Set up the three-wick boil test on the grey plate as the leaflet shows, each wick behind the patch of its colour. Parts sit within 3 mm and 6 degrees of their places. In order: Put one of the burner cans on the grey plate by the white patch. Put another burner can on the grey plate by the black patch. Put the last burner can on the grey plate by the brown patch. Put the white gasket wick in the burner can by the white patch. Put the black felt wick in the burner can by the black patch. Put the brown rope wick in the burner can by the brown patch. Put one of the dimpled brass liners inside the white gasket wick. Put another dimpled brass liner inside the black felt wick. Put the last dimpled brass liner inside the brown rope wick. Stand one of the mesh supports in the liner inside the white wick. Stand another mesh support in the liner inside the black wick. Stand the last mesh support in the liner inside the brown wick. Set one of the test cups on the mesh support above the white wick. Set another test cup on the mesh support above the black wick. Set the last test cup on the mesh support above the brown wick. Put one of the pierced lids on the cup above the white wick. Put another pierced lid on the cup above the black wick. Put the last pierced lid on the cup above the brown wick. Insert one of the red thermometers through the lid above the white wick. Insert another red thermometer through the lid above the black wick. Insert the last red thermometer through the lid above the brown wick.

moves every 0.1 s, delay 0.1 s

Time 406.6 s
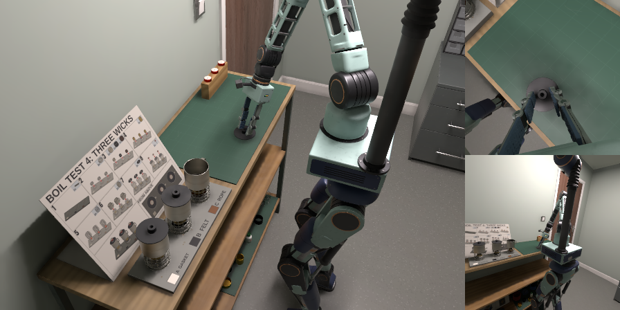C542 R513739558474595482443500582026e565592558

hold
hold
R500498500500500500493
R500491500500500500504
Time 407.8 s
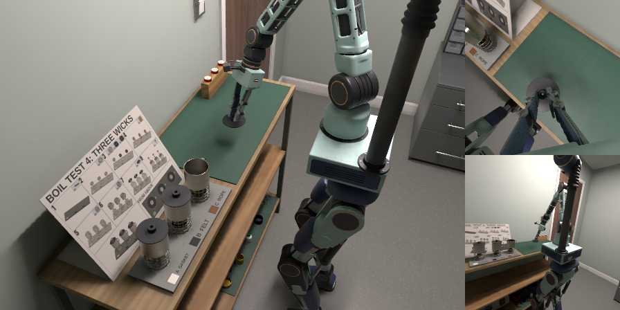C542 R498714543473595485450500586021e566578529

R463478445499508500500
R467478442499509500500
R472478441499509500500
R477478438500508501500
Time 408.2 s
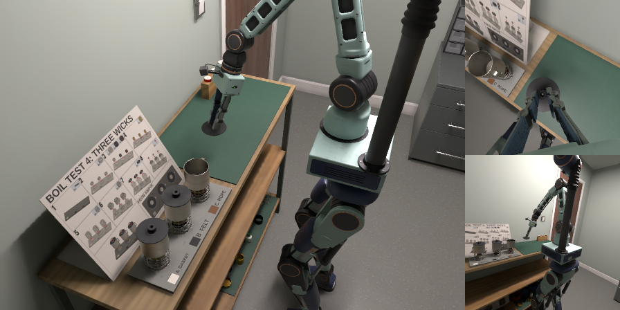C542 R481703515472595489462500593021e565577517

R482479437500508501500
R486482437499508500500
R490487440499507500500
R493497449499505500500
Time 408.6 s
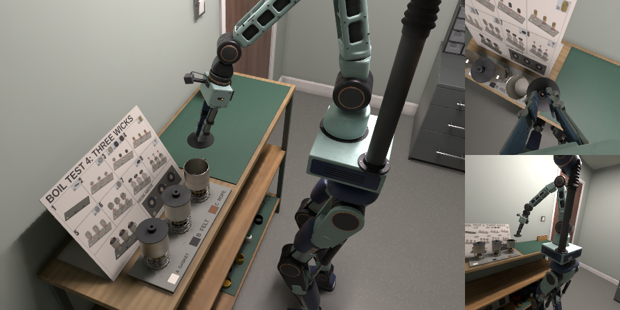C542 R475696491470595492472499596021e565576508

R495507462
R497514480
R499515494
R500509500
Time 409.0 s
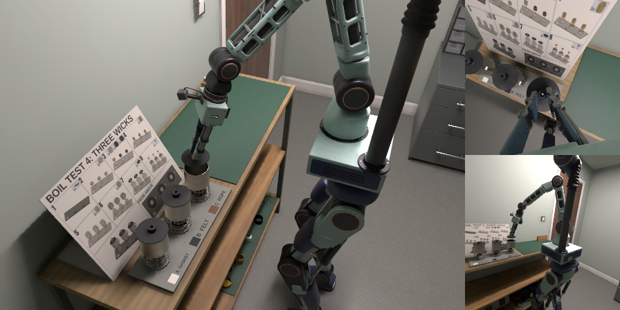C542 R473699477470595492474500597021e559578506

R500503501
hold
hold
R501502500
R501504500
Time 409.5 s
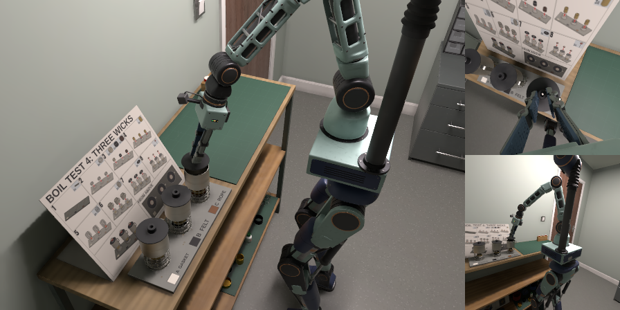C542 R473700478470595492475500597021e558578506

R501505501
R501505501
R501505500
R500505500
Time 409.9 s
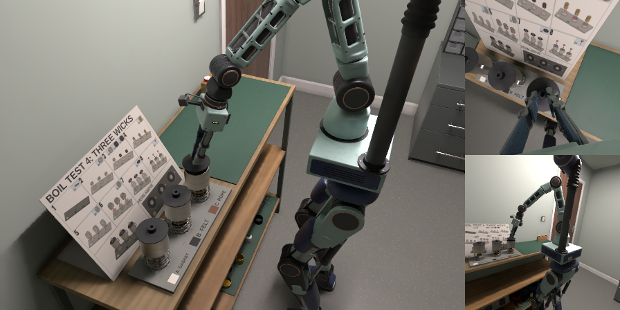C542 R474703478470595492474500597021e557578506

R500505500
R500505500500501500500
R500505500
R501505500
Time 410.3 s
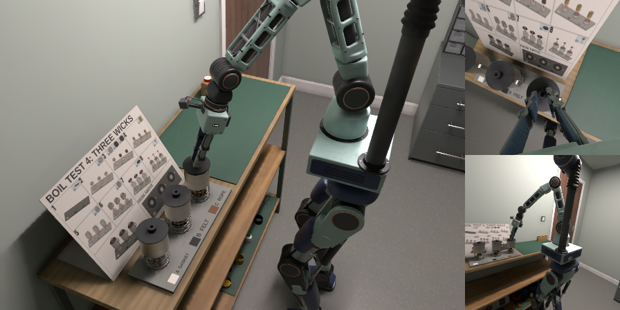C542 R474705478470595492475500597021e555579506

R501504500
hold
hold
hold
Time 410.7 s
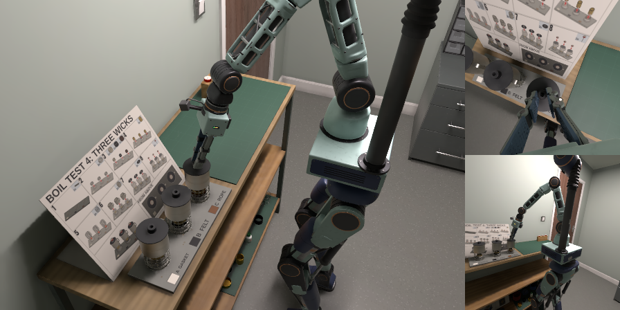C542 R474706478469595492475500597021e555579505

R500501500500500500512
hold
hold
hold
hold
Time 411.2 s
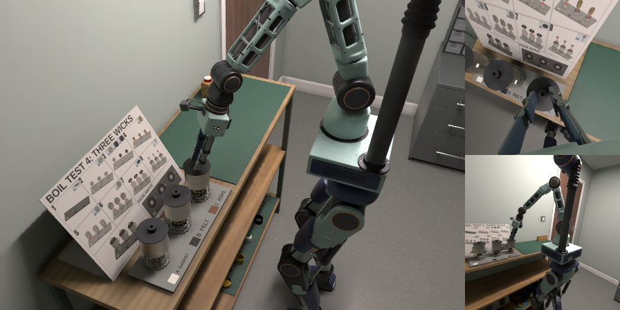C542 R474706478469595492475500597033e555579505

hold
R500496500
R500487500
R500479506
R500475518500499500500
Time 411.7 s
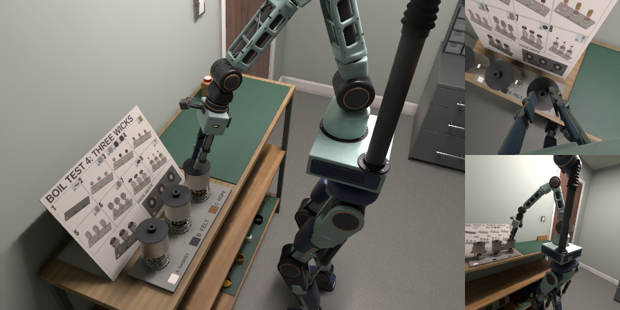C542 R474703478469595492475500597033e559578506

R500479535500499499508
R499489552500499499500
R499497563500499499515
R501502566500498499500
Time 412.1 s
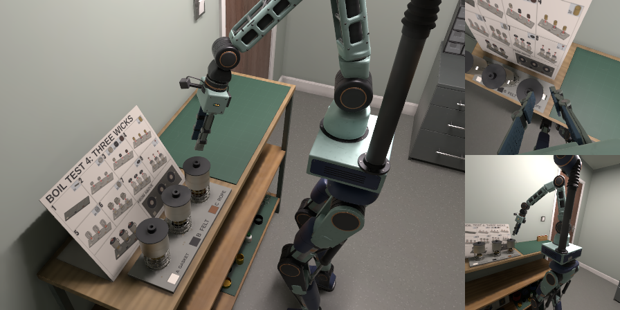C542 R474696499470595492474500597047e565576511

R501504568501498498500
R500505568501498498500
R500505569501497498500
R501505569501497499500
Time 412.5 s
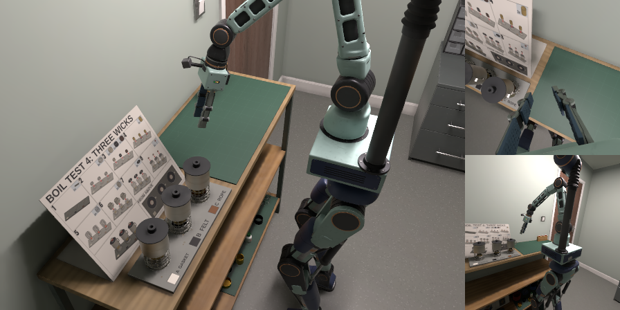C542 R474697525473596491471501596050e562578520

R501505569501498499500
R501505569501498498500
R501505569502498498500
R501505568502498498500
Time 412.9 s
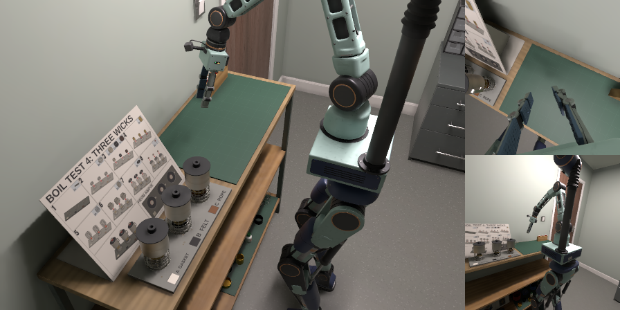C542 R475699555476597491467501595050e557583533

R501505568502498499500
R500505568501498499500
R501505568501498499500
R501505568501498499500
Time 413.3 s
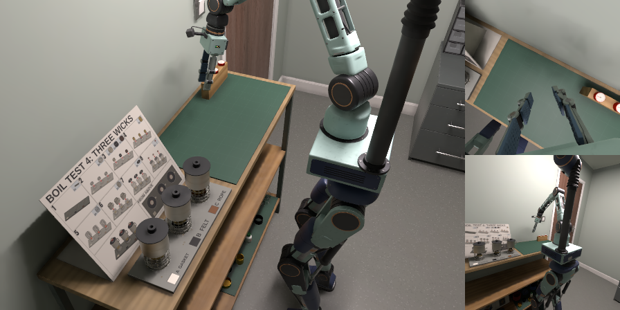C542 R476702589480597491464501593050e552592549

R501506566502498499500
R501509566502499499500
R500515556
R500522543501500500500
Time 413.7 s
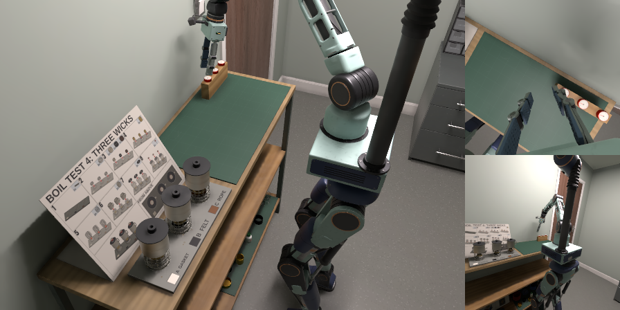C542 R476705614482598492462501592050e547606564

R500523526
R500520510
R499513502
R499505499
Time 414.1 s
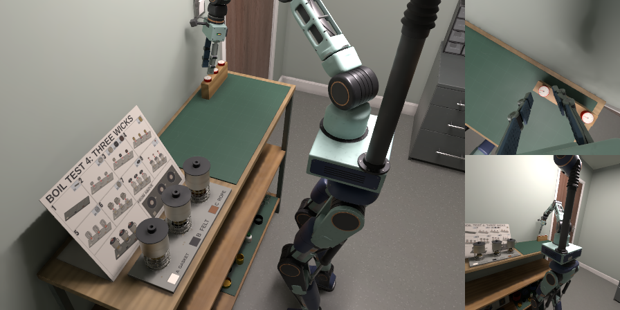C542 R476714623482598492462501592050e545614569

hold
hold
hold
R500509501
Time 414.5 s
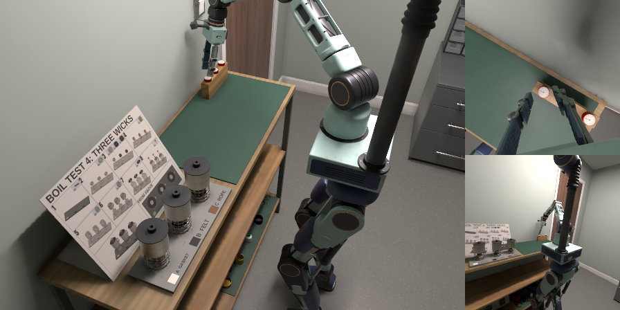C542 R476714623482598492462500592050e545613569

R501518502
R501521501
R500516500
R500510500
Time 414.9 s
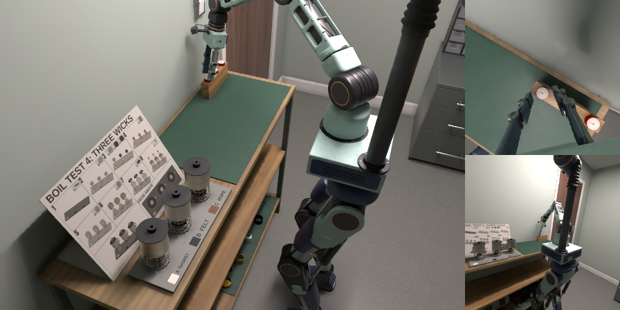C542 R476721623482598492462500592050e544616571

R500504500500500500475
hold
R500500500
hold
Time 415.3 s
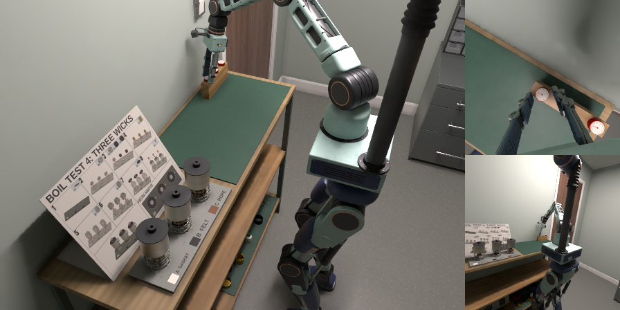C542 R476723623482598492462500592037e544617571

hold
hold
R500499500500500500493
R500492500500500500504
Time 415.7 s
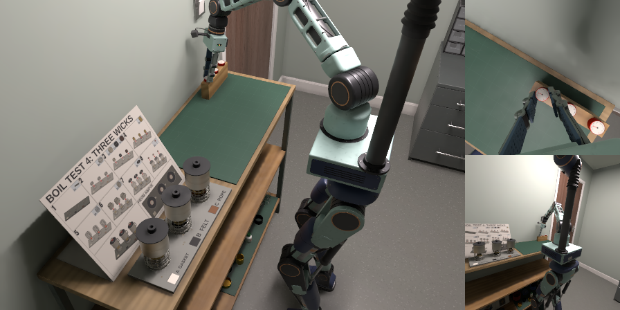C542 R476723623482598492462500592030e544617571

R500482500
R500467500
R500456499
R499454494500499500500
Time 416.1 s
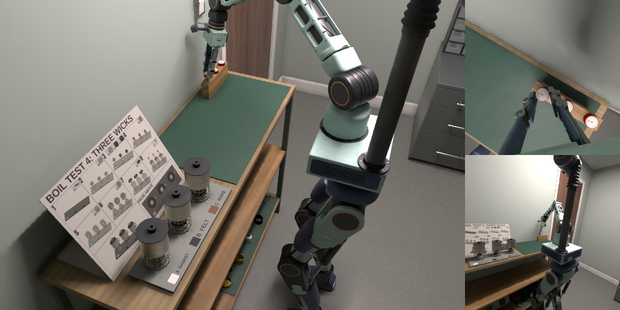C542 R476710623482598493462500592030e546612568

R498459485
R495469468
R493478451
R492486440
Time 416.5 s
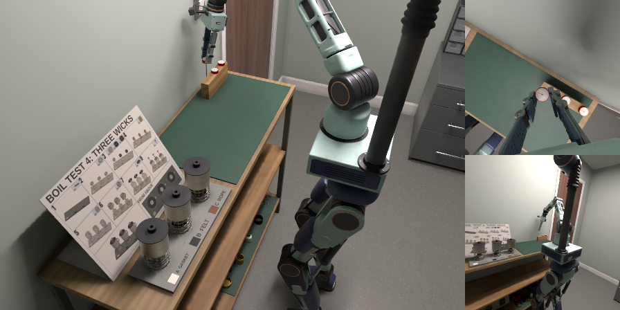C542 R475697614481598493461499592030e548600558

R491490436
R491492435499500499500
R492492435
R492492435
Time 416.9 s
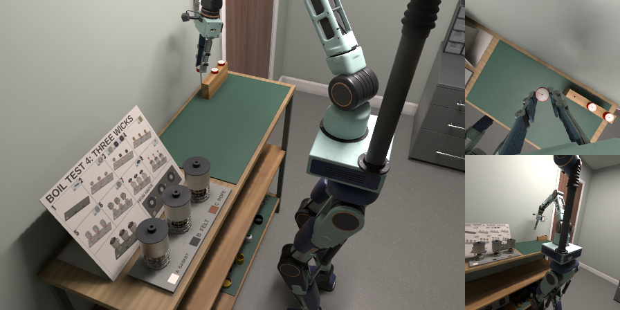C542 R471692586481598493461499592030e551589543

R491492434
R491492434
R492492435
R492492434
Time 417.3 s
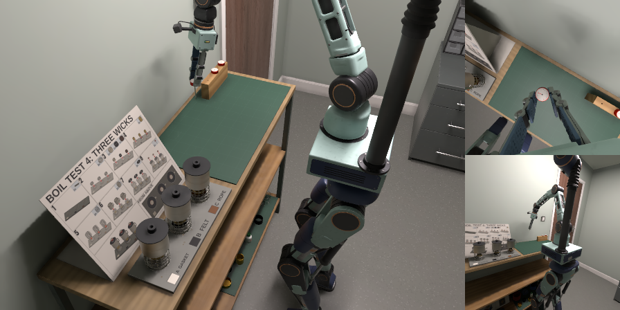C542 R467689557481598493461500592030e554583530

R491493436
R491493436
R492493435
R492492434
